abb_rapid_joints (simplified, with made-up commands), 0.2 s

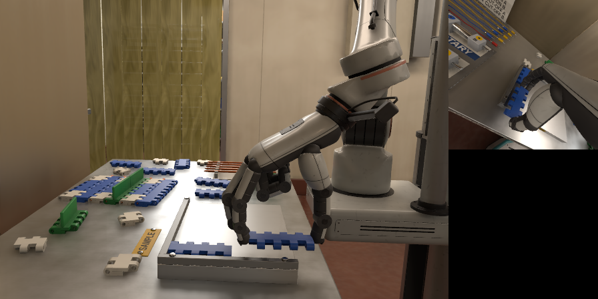R joints -74 10 116 -63 62 85, 316 460 65, 0 -1 -100, 100 1 0, 94, tips 22 7 177, 34 122 178, 9 122 178, -14 60 80, -31 59 72. Torso joints 452. Base. Camera 379 1085 315, 4 -98 -19, -100 -5 2
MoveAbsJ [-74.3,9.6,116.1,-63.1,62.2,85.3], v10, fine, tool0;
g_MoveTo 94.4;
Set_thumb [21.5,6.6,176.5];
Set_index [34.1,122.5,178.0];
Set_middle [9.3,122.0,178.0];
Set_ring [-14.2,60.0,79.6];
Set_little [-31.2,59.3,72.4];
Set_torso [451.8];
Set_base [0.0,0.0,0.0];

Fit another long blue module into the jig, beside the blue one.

MoveAbsJ [-73.9,9.9,117.4,-63.5,59.9,86.5], v30, fine, tool0;
g_MoveTo 79.5;
Set_thumb [22.2,23.2,176.5];
Set_index [33.5,113.9,177.9];
Set_middle [9.1,113.5,177.2];
Set_ring [-14.3,60.3,79.2];
Set_little [-30.7,59.3,72.4];
